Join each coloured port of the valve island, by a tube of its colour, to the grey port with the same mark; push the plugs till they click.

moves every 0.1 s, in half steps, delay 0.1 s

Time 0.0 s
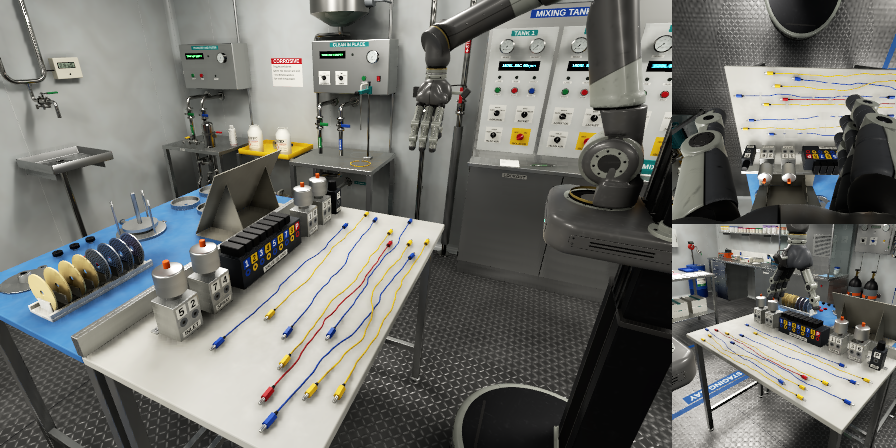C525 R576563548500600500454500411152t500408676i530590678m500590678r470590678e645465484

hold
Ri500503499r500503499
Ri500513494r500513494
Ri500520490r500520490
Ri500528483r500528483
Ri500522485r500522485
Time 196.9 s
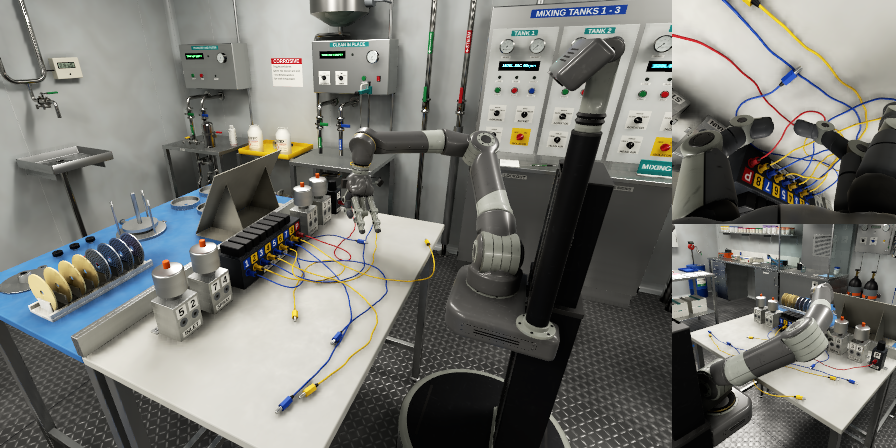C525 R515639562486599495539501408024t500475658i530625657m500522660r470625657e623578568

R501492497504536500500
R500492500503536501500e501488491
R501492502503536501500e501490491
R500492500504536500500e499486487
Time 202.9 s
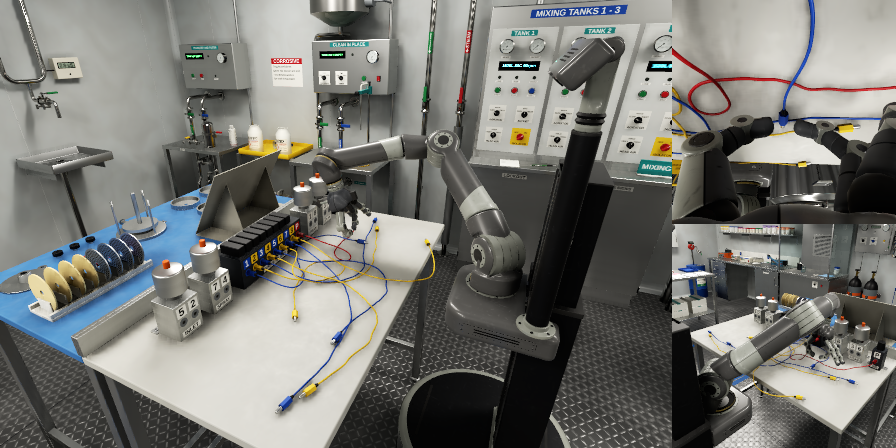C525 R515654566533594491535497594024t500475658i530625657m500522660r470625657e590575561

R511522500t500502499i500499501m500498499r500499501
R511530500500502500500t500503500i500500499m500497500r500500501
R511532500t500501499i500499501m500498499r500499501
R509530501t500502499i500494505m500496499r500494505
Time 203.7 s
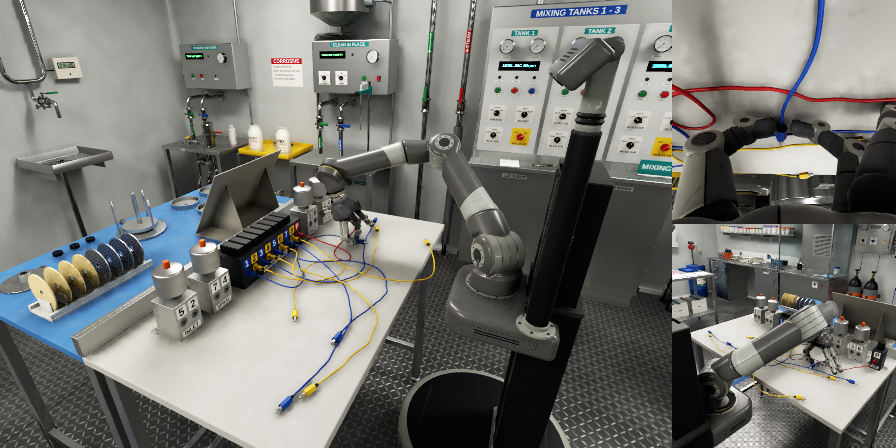C525 R518663566533594491536496593016t500478657i530623658m500517659r470618663e592579565

Rt500501500i500501499m500502501r500505496
Rt500501501m500502501r500504496
Rr500505496
R500502500t500503501m500497501
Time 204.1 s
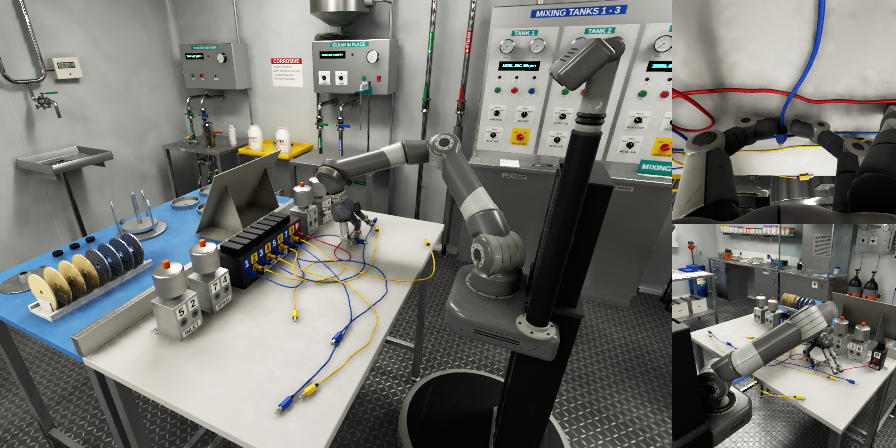C525 R518664566533594491536496593015t500480657i530625656m500518660r470621660e592579565

Rt500504501m500495501
Rt500504501m500495500
Rt500504501m500495500
Rm500495500
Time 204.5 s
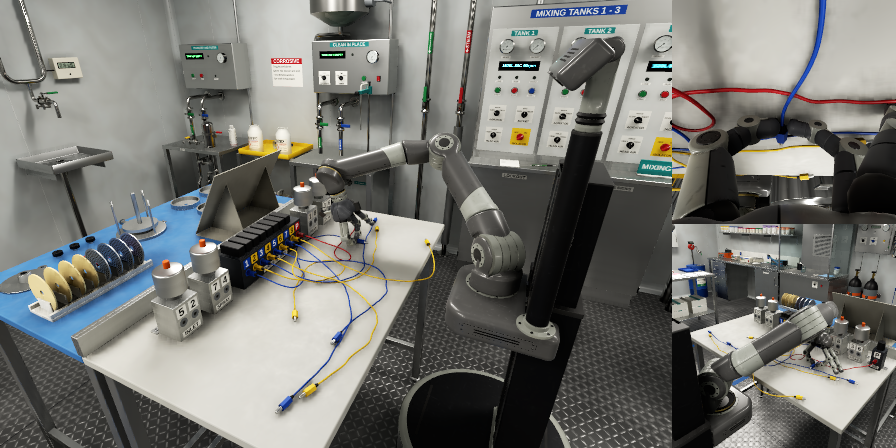C525 R518664566533594491536496593007t500483658i530625656m500514660r470624657e592579565

Rt500503500m500495500
Rt500504500m500495499
Rt500501499i500498502m500497498r500499501
Rt500502499i500493506m500495497r500495504
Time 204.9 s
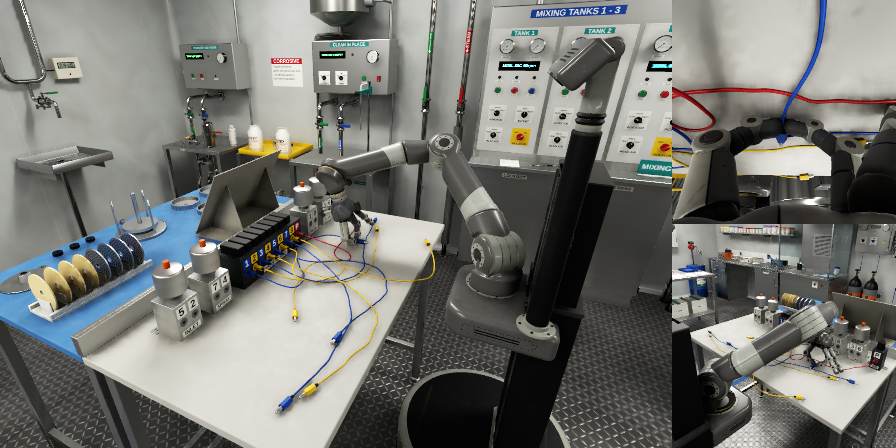C525 R518663566533594491536496593001t500486658i530625656m500510661r470625657e592579565

Rr500493506
R500500500i500493506r500493506
R501488497i500493506r500492506e500500500
R501478497e501494497
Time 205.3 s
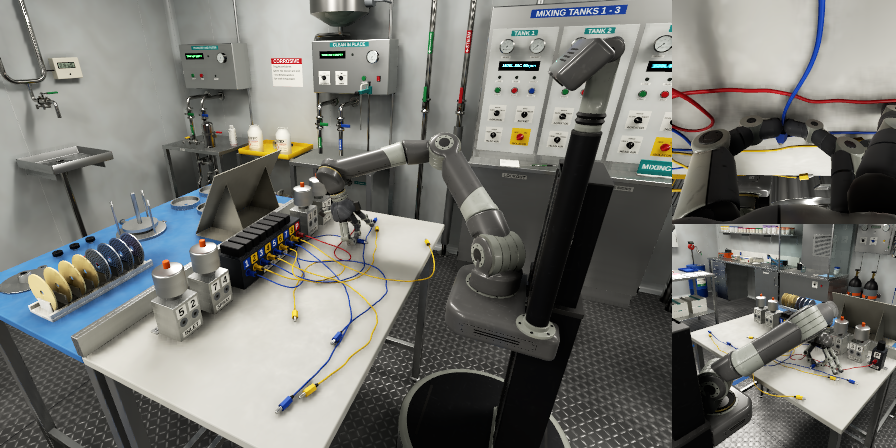C525 R518663566533594492536496593001t500486658i530622659m500510660r470618663e592578565

R500482500i500492506m500496498e501494497
Ri500494505r500497502
Rr500497502
hold
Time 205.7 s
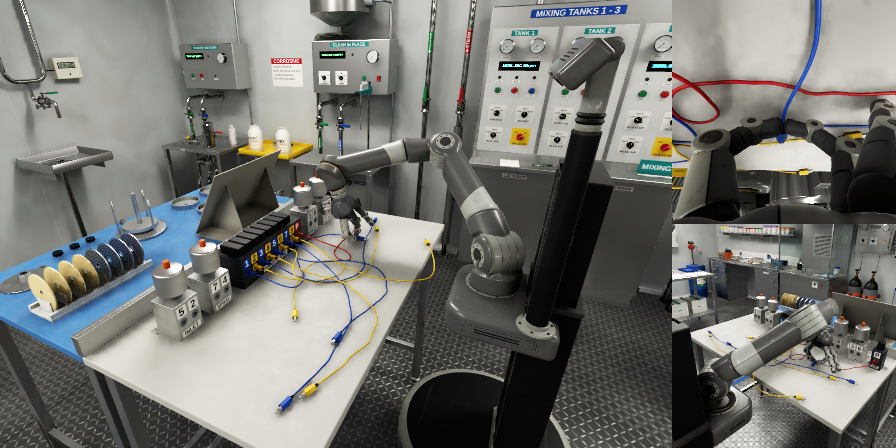C525 R518660566533594491536497593001t500486658i530614666m500510660r470612667e592578564

R502498499500498500500i500502498
R502484499501490502500
R503470497502480504500
R502470495502474504500r500498501
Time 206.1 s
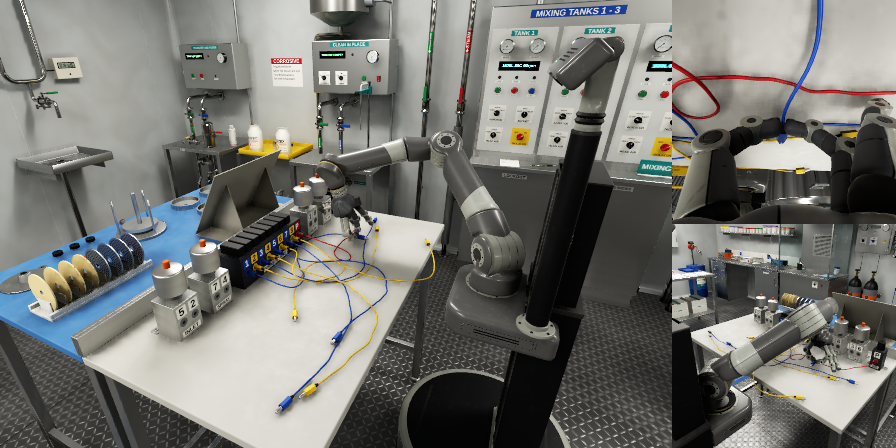C525 R518658566532594493531497595001t500486658i530611668m500510660r470610668e593576564

R502480495502470504500i500504497m500495498
R501486497502468506500i500503498m500494497r500496502e514486492
R501486497502468506500t500503499i500502499r500495503e516490496
R500486496502470504500t500504498i500499500m500493496r500493504
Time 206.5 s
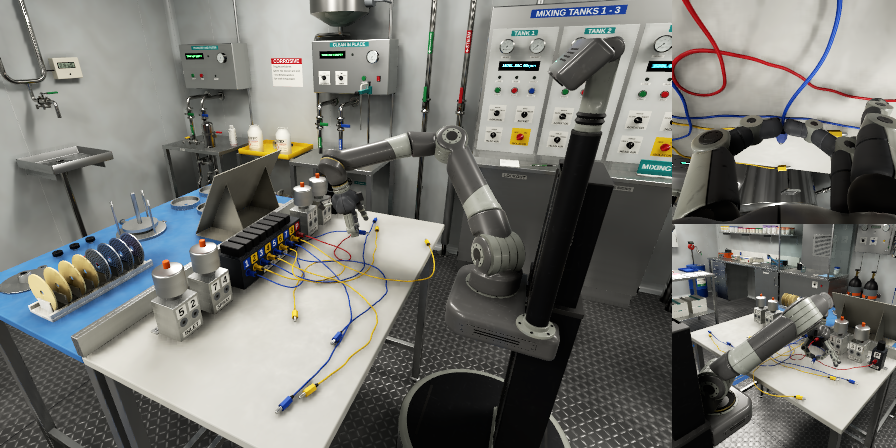C525 R519654565529596502507496600001t500486658i530612668m500510660r470607670e595572561

R502488495502470504500i500497502m500492496r500492504
R502488495501468506500t500505497i500496503m500492495r500493503
R500488496501468506500i500493504r500494503
R497490497502470506500i500496502
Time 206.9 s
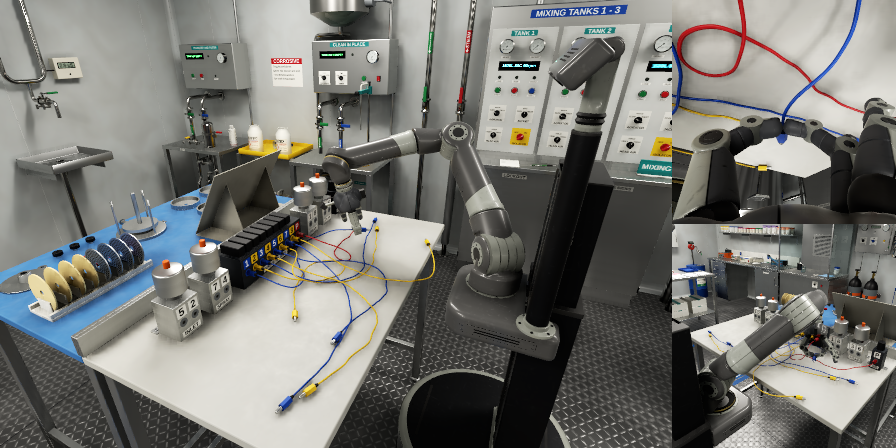C525 R519651564524597509483495598000t500486658i530609669m500509660r470598674e599569559

R496492495502470506500e517496499
R494492496502470506500i500497502e516498502
R492494497501470506500i500494503r500499500e513498501
R490498498500470504500
